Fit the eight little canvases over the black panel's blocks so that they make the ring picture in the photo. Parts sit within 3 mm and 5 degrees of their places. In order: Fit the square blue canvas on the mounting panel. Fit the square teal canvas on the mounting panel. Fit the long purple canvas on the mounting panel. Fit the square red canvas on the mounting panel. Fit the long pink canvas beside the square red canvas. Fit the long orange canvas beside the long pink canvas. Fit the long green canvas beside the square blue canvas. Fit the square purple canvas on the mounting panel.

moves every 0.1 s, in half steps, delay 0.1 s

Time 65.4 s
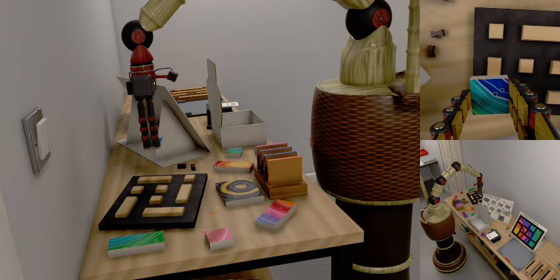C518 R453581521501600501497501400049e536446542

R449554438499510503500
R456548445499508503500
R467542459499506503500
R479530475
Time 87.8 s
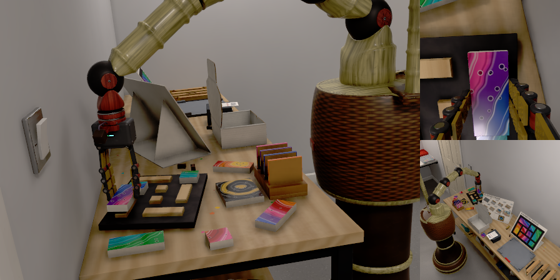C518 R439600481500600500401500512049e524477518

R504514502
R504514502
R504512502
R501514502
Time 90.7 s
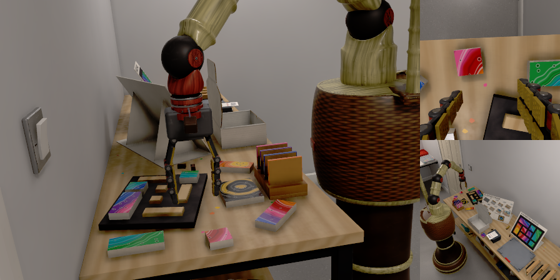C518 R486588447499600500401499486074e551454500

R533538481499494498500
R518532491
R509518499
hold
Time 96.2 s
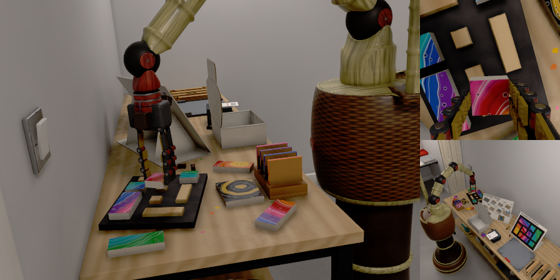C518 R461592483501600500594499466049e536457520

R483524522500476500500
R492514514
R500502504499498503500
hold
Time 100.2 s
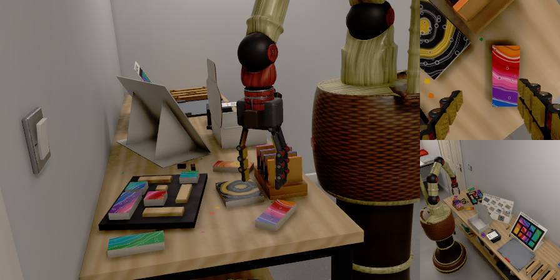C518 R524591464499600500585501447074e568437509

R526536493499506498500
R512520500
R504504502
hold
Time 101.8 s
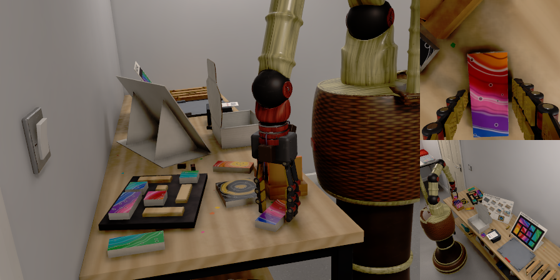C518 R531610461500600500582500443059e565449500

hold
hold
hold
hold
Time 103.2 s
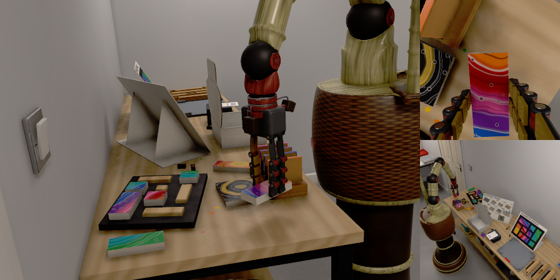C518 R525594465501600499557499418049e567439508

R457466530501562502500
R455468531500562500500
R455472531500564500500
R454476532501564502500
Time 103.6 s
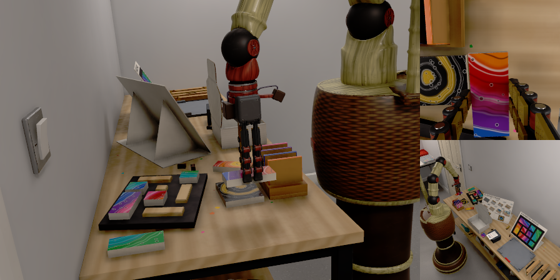C518 R515587471501600499512499401049e565436514

R451480531501564502500
R451484531501564502500
R449486532501562502500
R449490532501562502500
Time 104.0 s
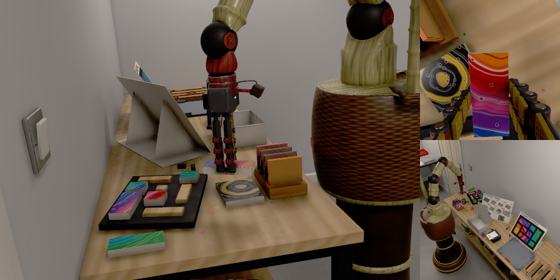C518 R504584478500600499464500407049e561435519

R451498531500564500500
R450502529500564500500
R448506530501564502500
R450510529501562502500
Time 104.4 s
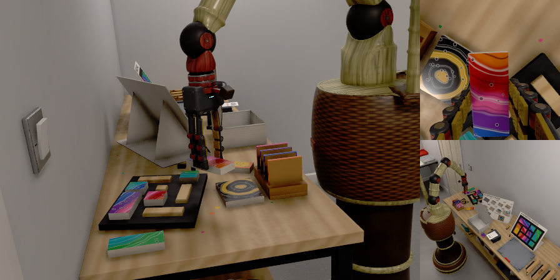C518 R493584484501600499425500434049e555438522

R452516528499562503500
R454522529499564503500
R459530526501564502500
R465536523501560502500
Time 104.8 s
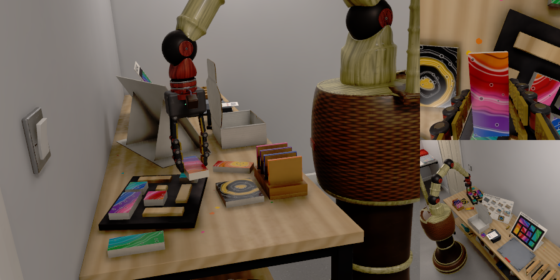C518 R482588490501600499403500477049e547443524

R477538517499544503500
R488534510499524503500
R496518505501510502500
Re486506492
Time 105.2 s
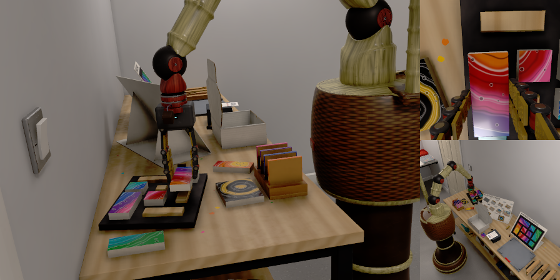C518 R476596494500600499400500509049e541450525

R503494501
hold
R504498502
hold
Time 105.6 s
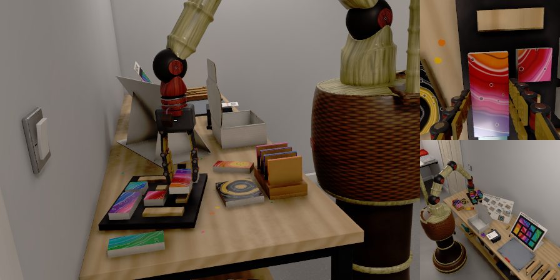C518 R475597494500600500401500512049e541450524

R501502502
R501512502
R502518503
R501518502
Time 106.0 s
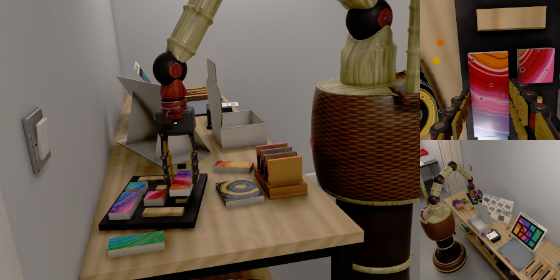C518 R475599494500600500401500512049e540452524

R501516502
R502514503498500501500
R502512503
R502512503
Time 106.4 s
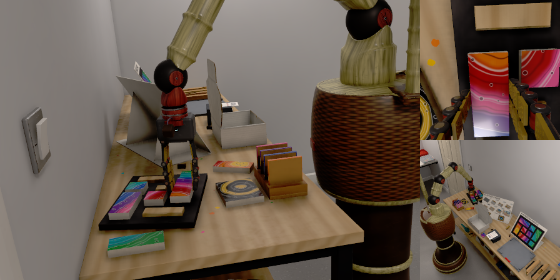C518 R475604494500600499401500511049e538454523

R504510502
hold
hold
R503500501501500502506
R503498501500500500510
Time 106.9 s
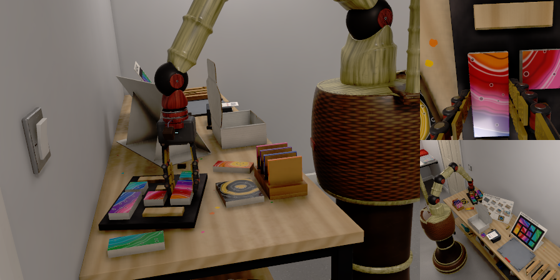C518 R475605494500600499401500511049e537456523

R503496501500500500506
hold
hold
R502492503
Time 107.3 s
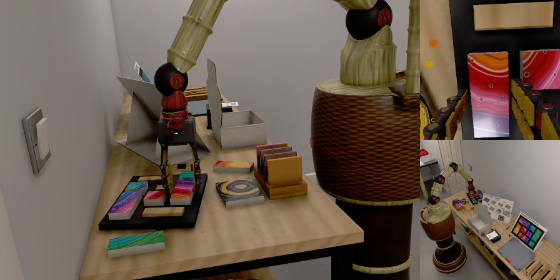C518 R475605494500600499401500511059e538456523

R502472503
R507452507500498500519
R523440528500484500500
R542440554500468500500
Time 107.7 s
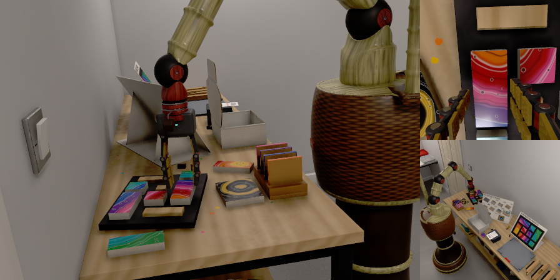C518 R476599495499600499400499509055e540452524

R552442571500452500500
R559446578502442499500
R563452581501438497500
R563460584501438497500
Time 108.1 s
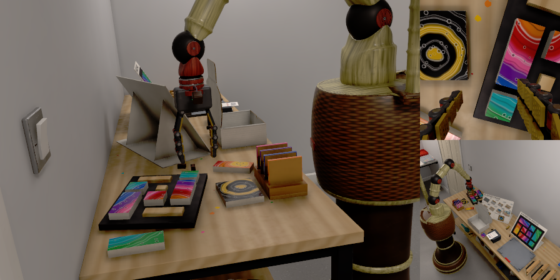C518 R487587510499600499404498472074e550438533

R565474587501438497500
R566490589502438499500
R565512587503438498500e511486536
R558530584502438499500
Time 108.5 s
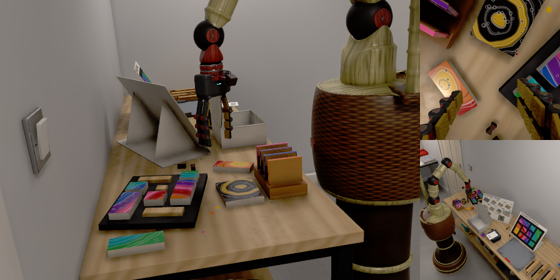C518 R501584528499600499427498432074e559429544

R548548572502444499500
R536554557502452499500
R523550535502468499500
R513540520502484499500
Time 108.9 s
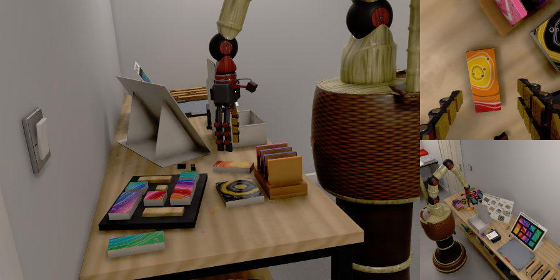C518 R510594542500600499459499409074e558431550

R505520508
R504504502501498502500
hold
R504496502500500500500
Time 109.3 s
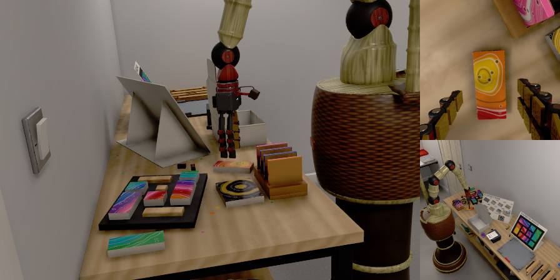C518 R511599544500600500463500407074e554434551

hold
hold
hold
hold
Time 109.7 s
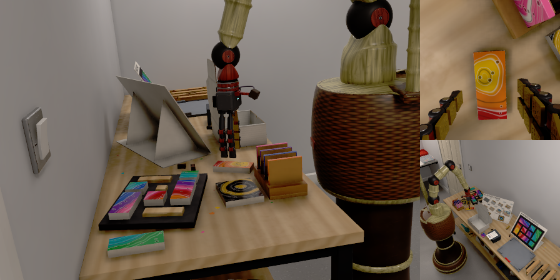C518 R511599544500600500463500407074e554434551

R500520500
R500542500
R501546502
R499534503500498500486
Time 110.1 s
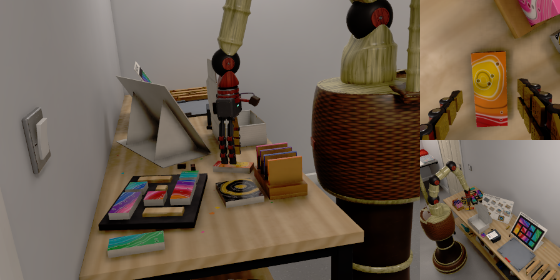C518 R511605544501600500463500407074e551438550

R501520502
R504510502
R504502502
hold
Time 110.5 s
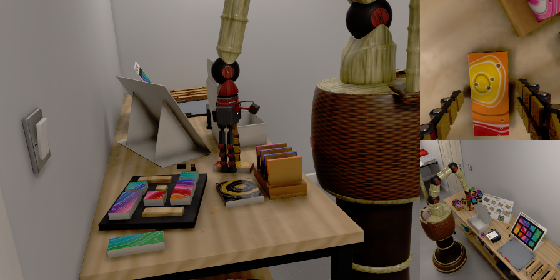C518 R511610544501600500464500407069e547442550

hold
R501498502498500501480
hold
hold
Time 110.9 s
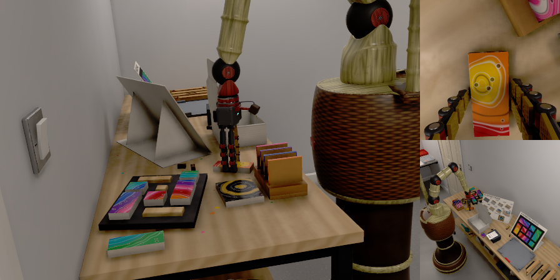C518 R510610544500600499464500407054e547442550

R503496501
hold
hold
hold
hold
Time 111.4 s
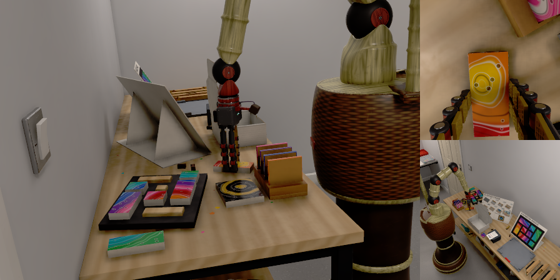C518 R511610544500600499464500407049e547442550

R501476502
R500456500
R488440484
R474436467502496499500
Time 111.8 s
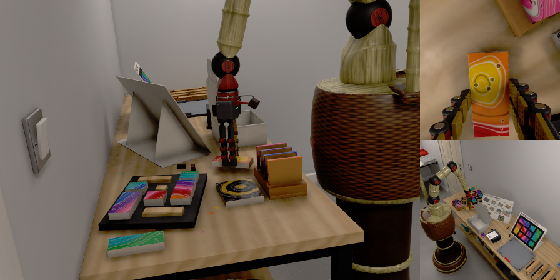C518 R510604543500600499464499407049e550439550

R455438448502494499500
R446448437500492500500
R442454430498492501500
R443458429497492499500
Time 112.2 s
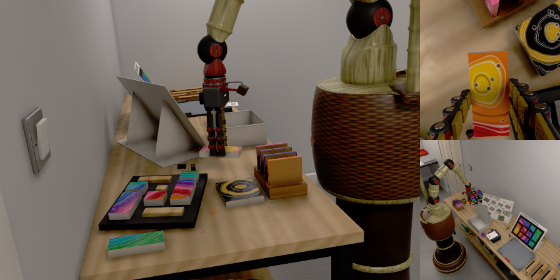C518 R502593533500600501468500405049e554434545

R444462427497492499500
R445468424498492501500
R443472422498492501500
R445478421498492501500
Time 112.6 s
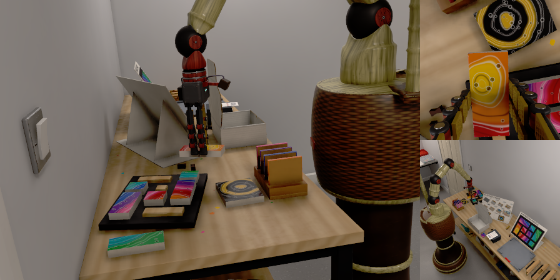C518 R487585514501600500474500403049e552435538

R447486417498492501500
R451496415498492501500
R453504414498492501500
R455512415498492501500
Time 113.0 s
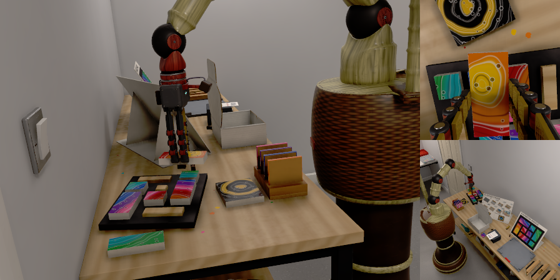C518 R477583498501600500480500402049e546441529

R461522416498492501500
R465528418498492504500
R471536428498494504500
R478540443497494502500
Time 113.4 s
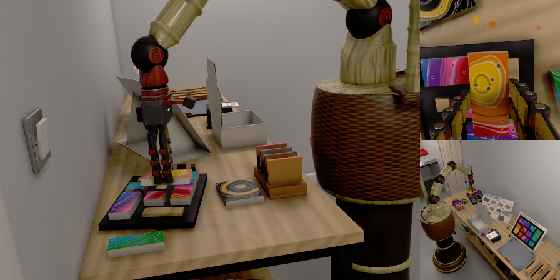C518 R466589477501600500486500401049e540453518

R489540467
R495532484
R500514496
hold
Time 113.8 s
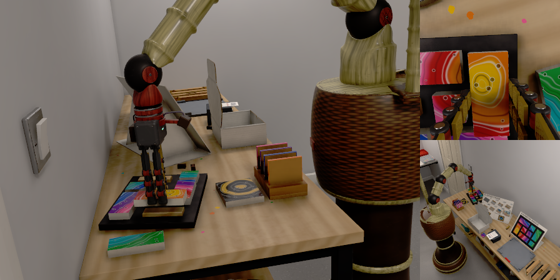C518 R463598470501600499488499401049e536463513

hold
hold
R503508501
R504516500
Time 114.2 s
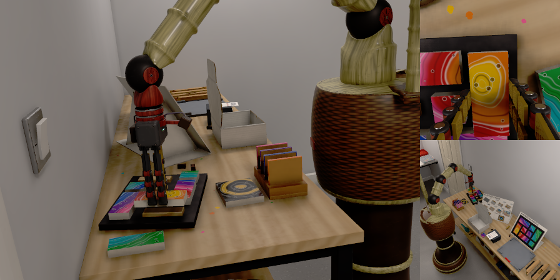C518 R463598470500600499488499401049e536463512

R506520501
R504516502
R503516505
R502514503
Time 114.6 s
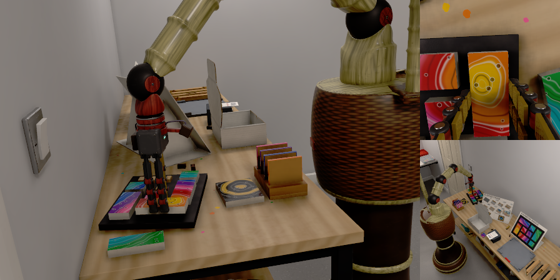C518 R464603469500600499488499401049e535466512

R504512502
R501510502
R501506502
hold
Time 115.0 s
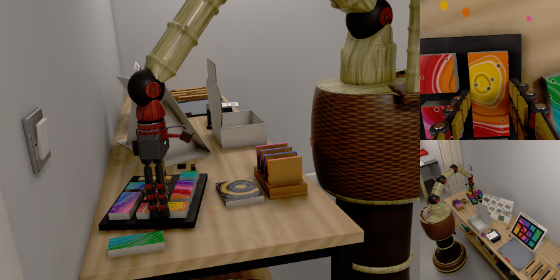C518 R464605470500600499488499401049e534468511

hold
R501500502500500500506
R501498502500500500510
R501498502500500500506
hold
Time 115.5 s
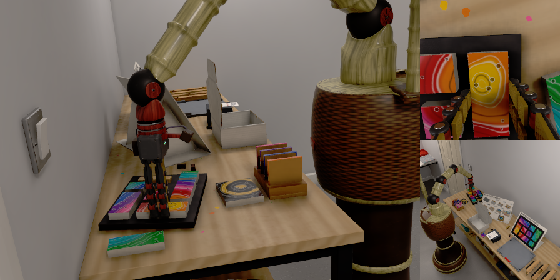C518 R464605469501600499488499401050e534468511

R504496502
R504490502
R504470502
R501450497500498500519
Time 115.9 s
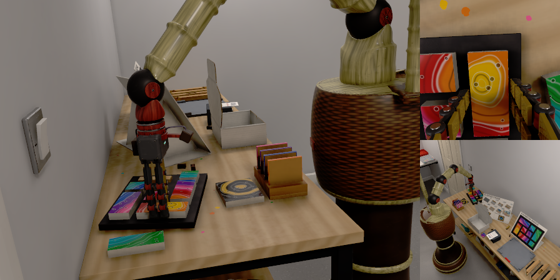C518 R464605469501600499488499401055e534468511

R491442470500494500500
R479450440500488500500
R468462416500480500500
R464474407501476502500
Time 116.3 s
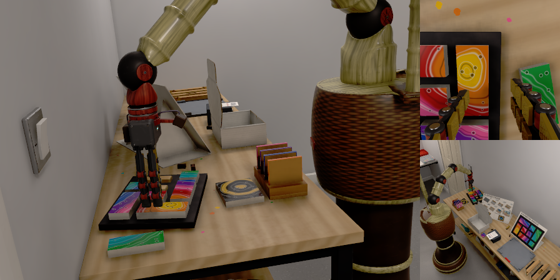C518 R460594461500600499495499400059e535466509

R467496414501478502500
R472516430500482500500
R480530458498488501500
R489530479498494501500
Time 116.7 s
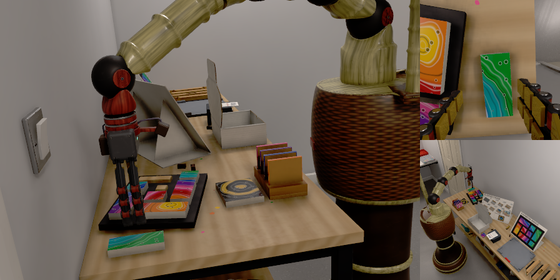C518 R453595443501600501510501401074e532481500

R498516494
hold
hold
R504496502498500501500
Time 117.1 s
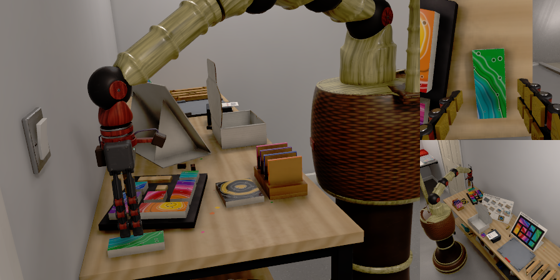C518 R452599441501600500512500401074e531488498

hold
R501500502
R504518502500498500500
R507538503
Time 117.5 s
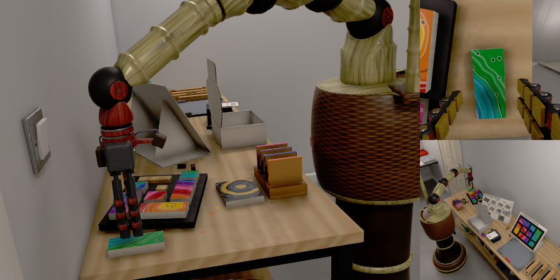C518 R451600441500600500512500401074e531488498

R507544503
R504534502498500501486
R504518502
R505508504
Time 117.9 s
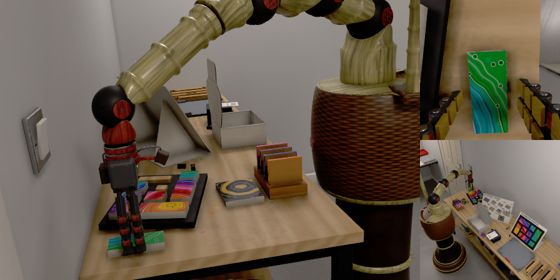C518 R452609441501600500513500401074e530494497

R504500502
hold
hold
R501494502500500500480
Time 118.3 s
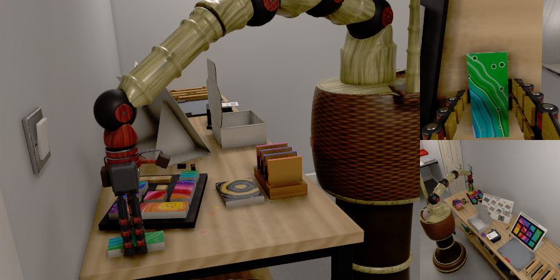C518 R452610441500600499513499401060e530495497

hold
hold
R505496504
hold
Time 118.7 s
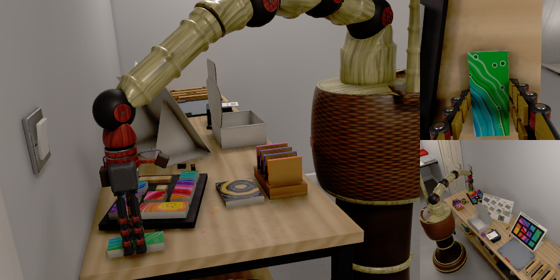C518 R452610441501600500513499401049e530495497

hold
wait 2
R504476502
R503458505501496502500
R503444524500482500500
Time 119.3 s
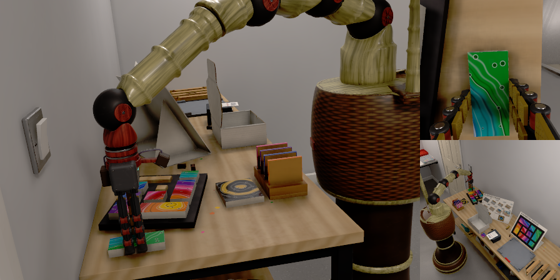C518 R452610441501600500513500401049e530494497

R507446548500466500500
R506446558499450498500
R506448558501440497500
R504454559502436499500
